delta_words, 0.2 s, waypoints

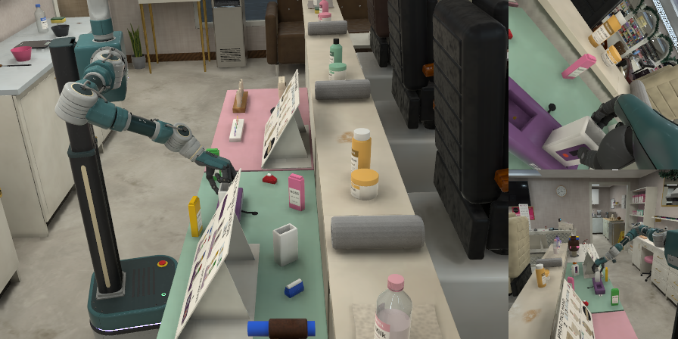R -142 887 1609, 16 96 -23, 99 -16 2, 33, tips 18 24 124, 20 72 127, 4 72 127, -10 40 66, -21 39 60. Base. Camera 1812, -2 45 89, 100 5 0

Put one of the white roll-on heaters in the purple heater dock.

R down 6 away 1 close 15t500523493i500491498m501491497r500500500l500500500 B500500500
